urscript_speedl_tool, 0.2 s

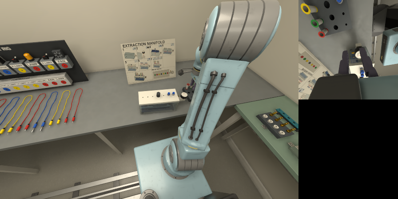R 267 449 471, 0 100 -1, 17 -1 -99, 26. Base. Head -15 52. Camera 608, 0 79 62, 100 0 0

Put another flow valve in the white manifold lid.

speedl(in_tool([0.191, -0.021, 0.119, 0.03, 0.00, -0.08]), a=5)
rq_move(163)
set_base([0.000, 0.000, 0.00])
set_head([0.00, 0.00])
